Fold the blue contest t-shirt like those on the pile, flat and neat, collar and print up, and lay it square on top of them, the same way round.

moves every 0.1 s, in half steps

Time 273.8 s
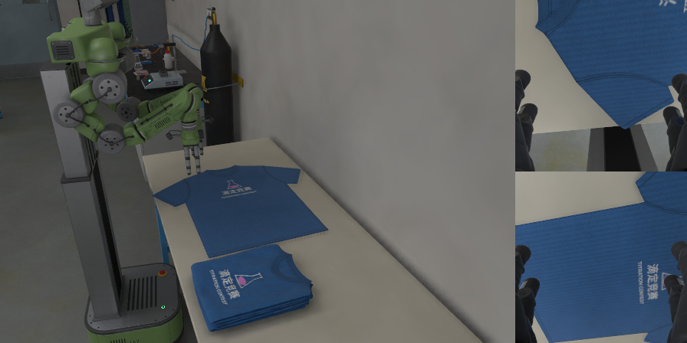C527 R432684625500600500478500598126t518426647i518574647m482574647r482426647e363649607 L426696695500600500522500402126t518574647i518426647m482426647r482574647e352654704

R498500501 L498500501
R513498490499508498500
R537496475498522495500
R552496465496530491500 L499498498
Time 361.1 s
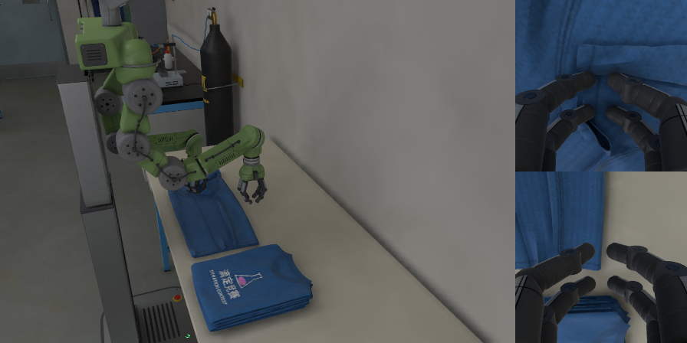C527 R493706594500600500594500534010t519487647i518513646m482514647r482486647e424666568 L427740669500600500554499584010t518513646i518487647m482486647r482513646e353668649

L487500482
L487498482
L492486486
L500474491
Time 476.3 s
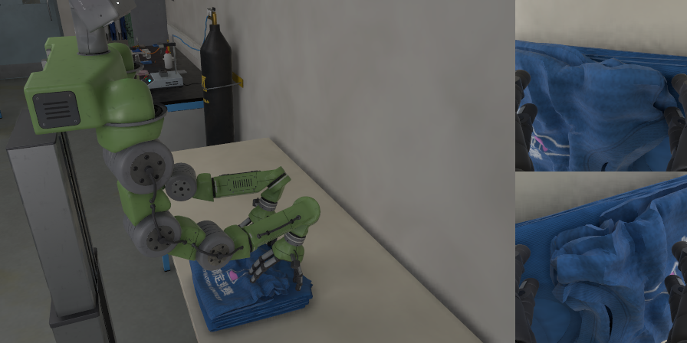C527 R512720496466594494407466485126t519426647i518574646m482574647r482426646e469658456 L494721542468594488588534532126t518574646i518426646m482426646r482575646e438656535

R496490500
R487468499500502500500 Lr500501500
R476450500502504499500
R456452500500510500500 Lr500501500
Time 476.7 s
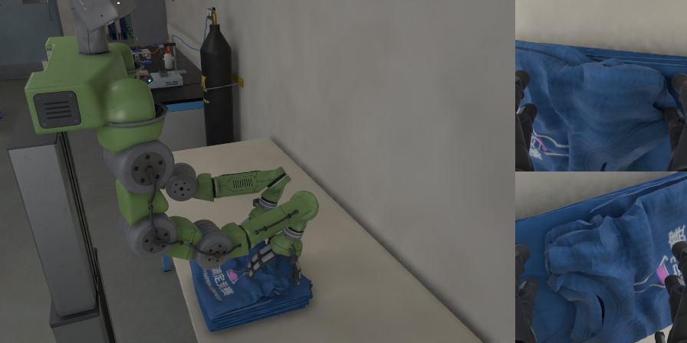C527 R510714496467594495407466486126t519426647i518574646m482574647r482426646e466656455 L494722542468594488588534532126t518574646i518426646m482426646r482575646e438656535

R446466498498510501500
R456490496500506500500
R474510496
R490522498 Lr500499500
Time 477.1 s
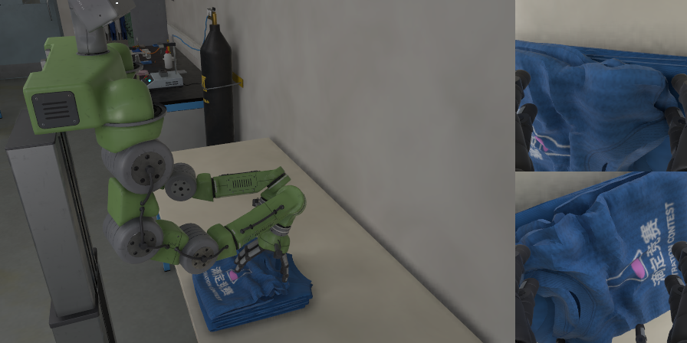C527 R501711496467594497406467491126t519426647i518574646m482574647r482426646e459657452 L494721542468594488588534532126t518574646i518426646m482426646r482576646e438656535

R497524499
R499522498 Lr500499501
R497518499 Lr500499501
R497514499
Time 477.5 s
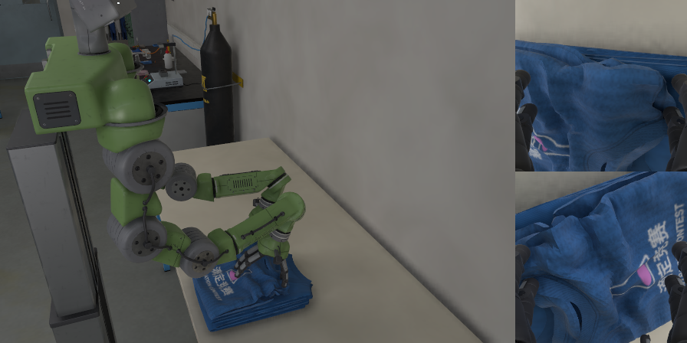C527 R501716495466594497406466491126t519426647i518574646m482574647r482426646e459660452 L494721542468594488588534533126t518574646i518426646m482426646r482574647e438656535

R497510499500500500500
hold
hold
R498504501t499500500
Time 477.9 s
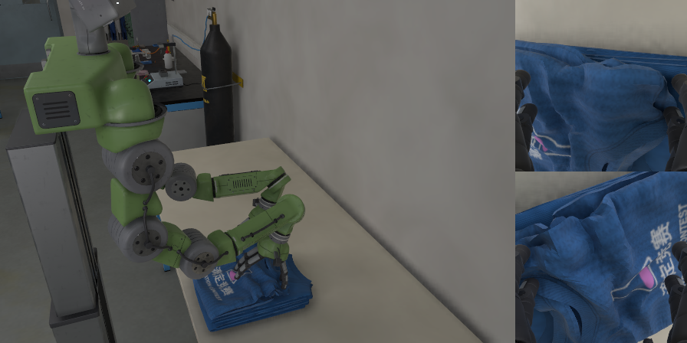C527 R501717495466594497406466491126t519426647i518574646m482574647r482426646e459660452 L494721542468594488588534533126t518574646i518426646m482426646r482575647e438656535

R497506499
hold
hold
Lr500498500
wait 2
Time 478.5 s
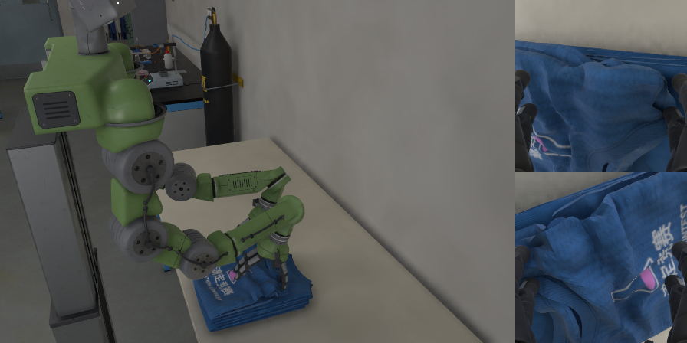C527 R500718495467594497406466491126t518426647i518574646m482574647r482426646e459661451 L494722542468594488588534533126t518574646i518426646m482426646r482574646e438656535

R500504500 Lr500499501
R500506500t501501500
R497504499
hold
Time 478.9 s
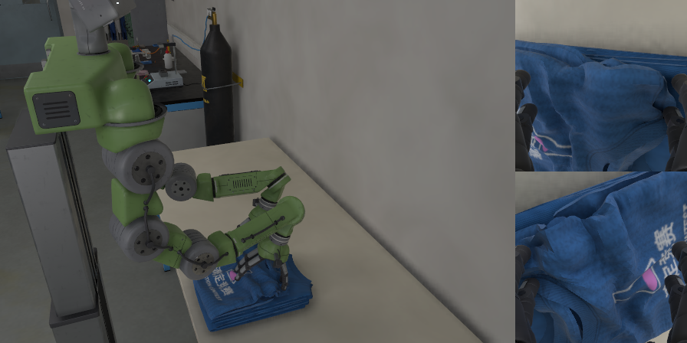C527 R501719496467594497406466491126t519427647i518574646m482574647r482426647e459661452 L494721542468594488588534533126t518574646i518426646m482426646r482574647e438656535

hold
hold
R497504499
R497506499t499500500
hold
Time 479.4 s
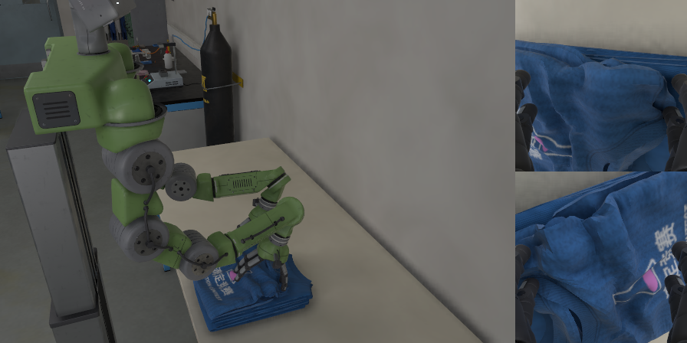C527 R501719496467594497406467491126t519426646i518574646m482574647r482426646e459661452 L494721542468594488588534533126t518574646i518426646m482426646r482574647e438656535

hold
R499504498r500500501
R499506498t500499500 Lr500498500
R497506499
Rr500499500
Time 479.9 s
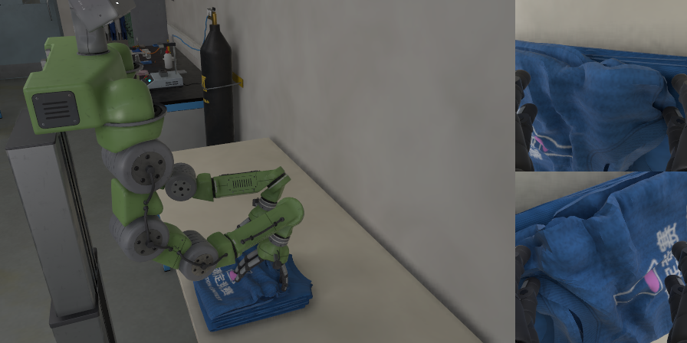C527 R501720496467594497406467491126t518426647i518574646m482574647r482427648e459662451 L494721542468594488588534533126t518574646i518426646m482426646r482574646e438656535

hold
Rr500499499
Lr500499501
Rr500498499
R502504499499498503500r500498499
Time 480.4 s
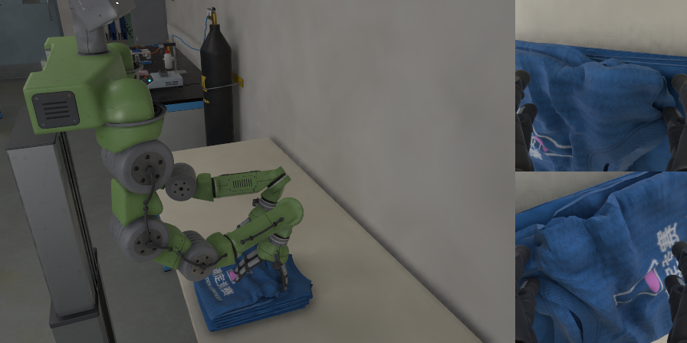C527 R501720496468595497406468491126t518426647i518574646m482574647r482427647e459662451 L494721542468594488588534533126t518574646i518426646m482426646r482573647e438656535

R505506498499496503500
R510506498499496503500t501500500
R510504498499494503500
R510506498r500496498 Lr500499500
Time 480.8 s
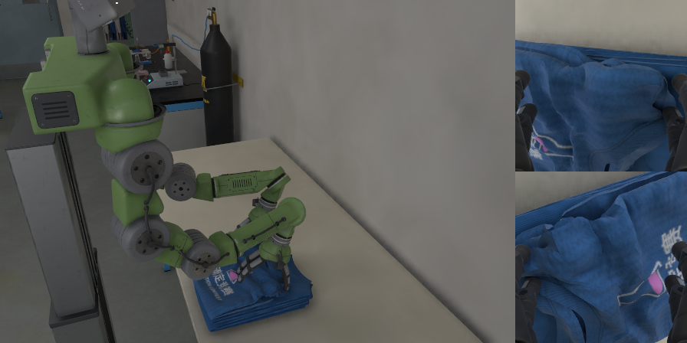C527 R503720495468595496406467488126t519426647i518574646m482574647r482428647e461661452 L494721542468594488588534533126t518574646i518426646m482426646r482574647e438656535

R510504498499496503500
R510504498499494503500t499499500r500496498
R510504498499494503500 Lr500501500
R510502498501496502500
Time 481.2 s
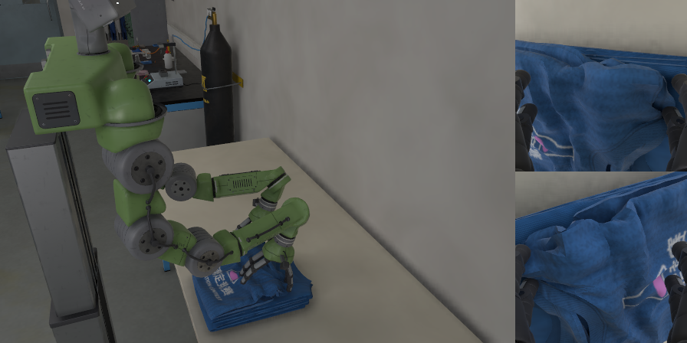C527 R505721495467594495407467485126t519426647i518574646m482574647r482426646e463660454 L494721542468594488588534533126t518574646i518426646m482426646r482573647e438656535

R510502498501496502500
R511502500501496502500r500498500
R511500500500494500500t500500499
R511500500498494501500
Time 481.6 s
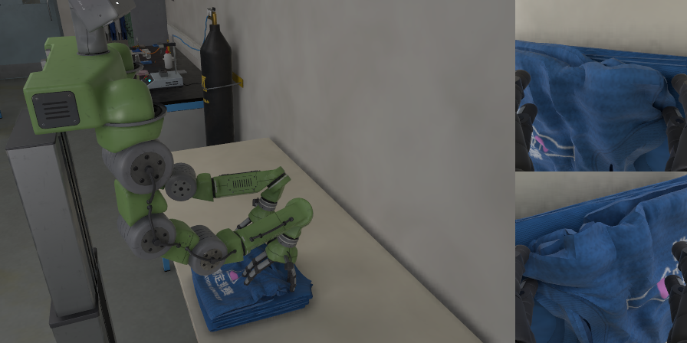C527 R507721495467594494408467482126t518426647i518574646m482574647r482425646e465660455 L494721542468594488588534533126t518574646i518426646m482426646r482574647e438656535

R509502500498496501500r500499500
R506502499
hold
Rt500500501
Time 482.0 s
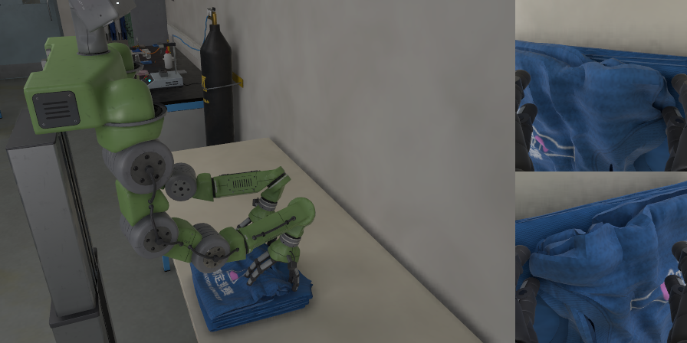C527 R509721495467594493408466480126t518426646i518574646m482574647r482426647e466659455 L494721542468594488588534533126t518574646i518426646m482426646r482573647e438656535

hold
Rr500498499
R500500500496500500500 Lr500501499
R499502503493498499500
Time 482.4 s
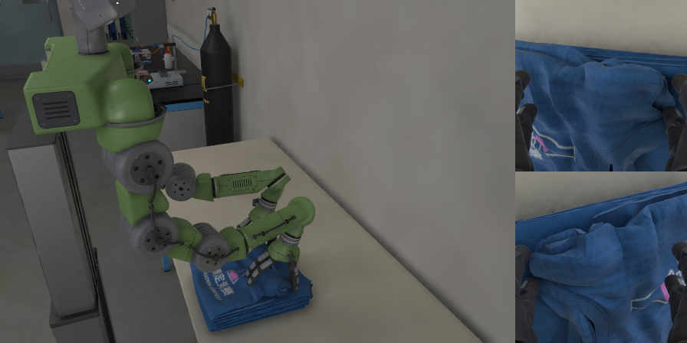C527 R509721495468594491408466480126t518426647i518574646m482574647r482427647e466659456 L494721542468594488588534533126t518574646i518426646m482426646r482574647e438656535

R500502504490498498500
R502502505488498499500r500497498
R502504505489496500500 Lr500501500
R506504504494494501500 Lr500501500
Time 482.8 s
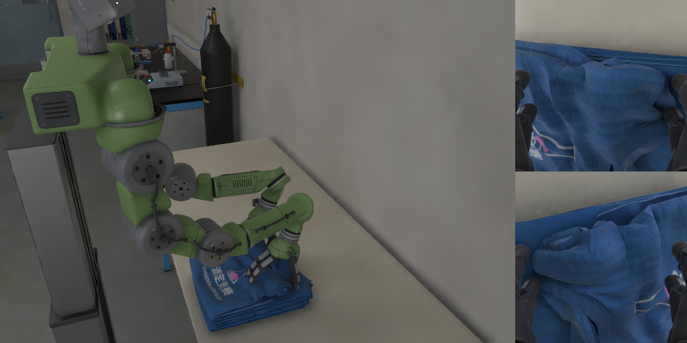C527 R510721496469594484408467480126t518426647i518574646m482574647r482429647e468657459 L494721542468594488588534533126t518574646i518426646m482426646r482574646e438656535

R508504503496492500500r500495498
R509504505498490501500r500493498
R509504505498490501500r500492498
R506504504496492502500r500493498
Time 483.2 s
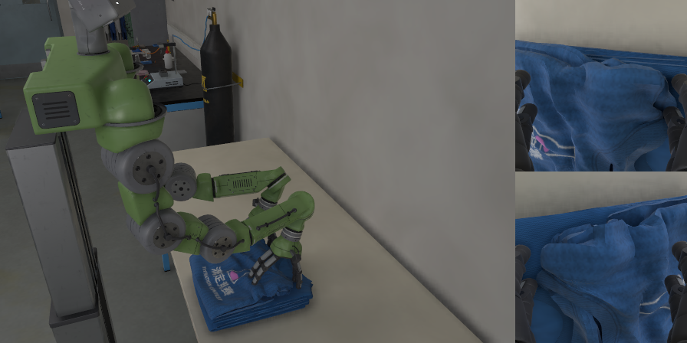C527 R512722497471594480409467475126t518426647i518574646m482574647r482423646e470656461 L494722542468594488588534533126t518574646i518426646m482426646r482574646e438656535

R506502504496492502500
R507502501497492499500r500499499
R504502500497494499500r500501500
hold
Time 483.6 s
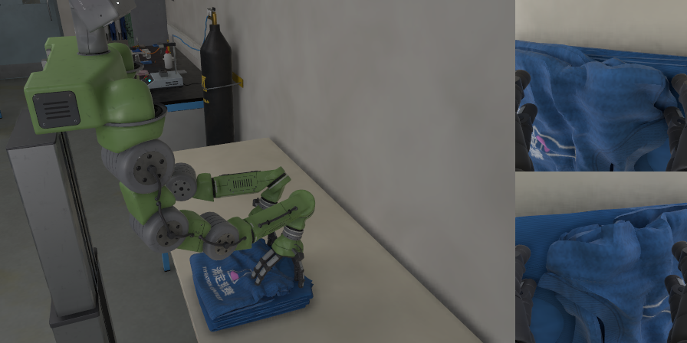C527 R514722498473594478410467471126t518426647i518574646m482574647r482423645e471655463 L494722542468594488588534533126t518574646i518426646m482426646r482575646e438656535

hold
Rr500501501 Lr500499500
Rr500502501
R497496499 L497494499
R497474499r500502501 L497472499
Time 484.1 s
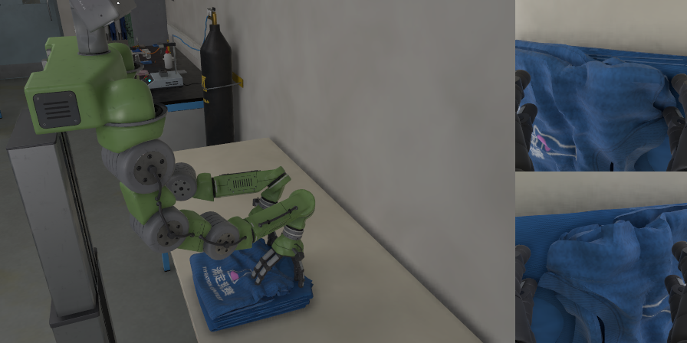C527 R514721498473593477410467471126t518426647i518574646m482574647r482424646e471655463 L494721542468594488588534533126t518574646i518426646m482426646r482574646e438656535

R499452498501498502500t500503500i500497500m500497500r500505501 L500452500500502500500t500497500i500503500m500503500r500497500
R504460498504486500500t500506502i500491503m500492503r500509503 L505460502498512496500t500495501i500507502m500507502r500493502
R507484497506474499500t500502500i500498500m500499500r500502500 L506484504498526495500t500497500i500502500m500502500r500498500
R509494496506470499500t500503499i500497499m500497499r500503499 L510494507498532495500t500498501i500503501m500503501r500497501
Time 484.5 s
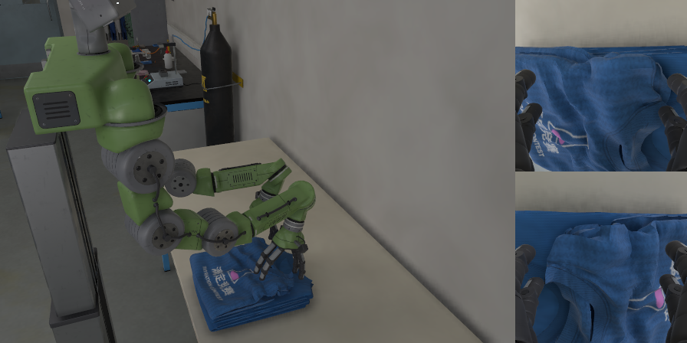C527 R515715497476594477415468458123t518430648i518569648m482570648r482430648e471652463 L495714543469595491593532520124t518570647i518430647m482430647r482570647e438653535

R510494498507470501500i500498499r500502499 L514496507497532493500t500491502i500514503m500515503r500485503
R512494497509468500500t500503499i500497499m500497499r500503499 L514496507497530493500t500499500i500501499m500501499r500499499
R512496497508468499500t500504500i500495500m500496500r500504500 L511494506497530493500t500498499i500501498m500501498r500499498
R509494496508468499500t500504500m500495500r500504500 L510494507497530493500t500500499i500498498m500498498r500502498
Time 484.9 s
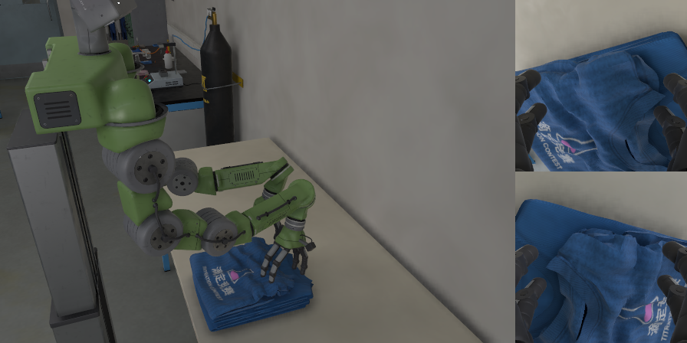C527 R518714497481596478427471437114t518434647i518564647m482565647r482435647e470652462 L499713544473596495596527497115t518566647i518435647m482435647r482565647e439651535

R507494497508468499500t500503500i500495500m500495500r500505500 L508496507497532493500t500497499i500502499m500502499r500497499
R509494496508470499500t500503500i500496500m500495500r500505500 L510494507497532493500t500496500i500504500m500504500r500495500
R509496496508470499500t500503500i500495500m500496500r500504500 L511494506497530493500t500495500i500504500m500504500r500495500
R511496495508468499500t500503500i500495500m500496500r500504500 L512496508499530492500i500504500m500504500r500495500
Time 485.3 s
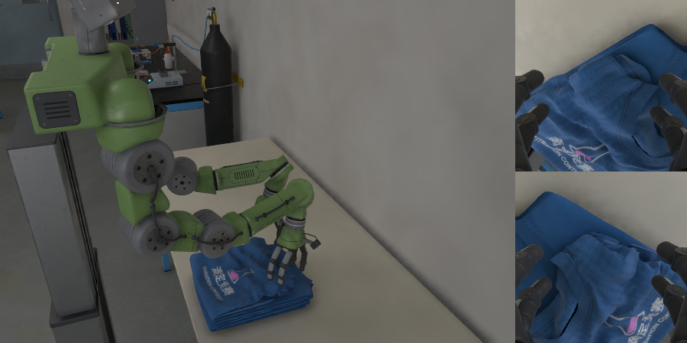C527 R521713496487597480444476420105t518439647i518559647m482560647r482440647e469652460 L502713546477597499594522474106t518561647i518439647m482439647r482560647e440651535

R512494497508468499500t500505500i500495500m500495500r500505500 L510496507499530492500t500495500i500504500m500504500r500495500
R510494498508468499500t500503500i500495500m500495500 L510494507497532493500t500498500i500504500m500504500r500495500
R509494496508470499500t500505500i500495500m500495500r500505500 L510494507497532493500t500496500i500504500m500505500r500495500
R511494495508470499500t500503500i500495500m500495500r500505500 L510494507497530493500t500493500i500504500m500505500r500495500
